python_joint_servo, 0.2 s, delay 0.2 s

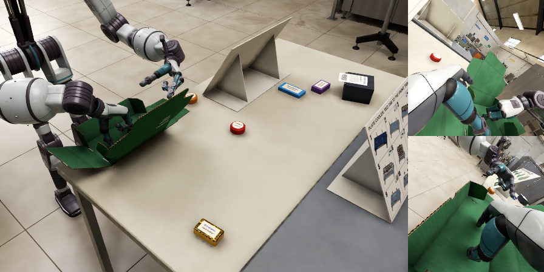R joints 40 27 -44 89 68 -70 -60, 622 -31 823, 12 1 -99, -5 100 0, 40, tips 21 16 153, 21 99 154, 8 54 91. L joints 6 24 -2 98 93 -47 11, 606 171 923, 6 -97 -24, -100 -6 0, 86, tips 21 14 152, 22 -130 153, 9 -55 94. Torso joints 568. Base. Camera 1503 -544 1618, -52 57 -63, 74 67 0
right.servo_j([0.692, 0.464, -0.777, 1.548, 1.194, -1.226, -1.053])
right.gripper.move(0.040)
right.move_thumb(0.021, 0.016, 0.153)
right.move_index(0.021, 0.099, 0.154)
right.move_middle(0.008, 0.054, 0.091)
left.servo_j([0.113, 0.422, -0.032, 1.704, 1.623, -0.822, 0.184])
left.gripper.move(0.086)
left.move_thumb(0.021, 0.014, 0.152)
left.move_index(0.022, -0.130, 0.153)
left.move_middle(0.009, -0.055, 0.094)
torso.move(0.568)
base.move(0.000, 0.000, 0.000)

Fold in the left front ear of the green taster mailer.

right.servo_j([0.691, 0.463, -0.779, 1.539, 1.190, -1.224, -1.058])
right.gripper.move(0.043)
right.move_thumb(0.021, 0.014, 0.153)
right.move_index(0.022, 0.101, 0.155)
right.move_middle(0.009, 0.054, 0.091)
left.servo_j([0.126, 0.393, -0.067, 1.703, 1.584, -0.794, 0.194])
left.gripper.move(0.085)
left.move_index(0.022, -0.130, 0.152)
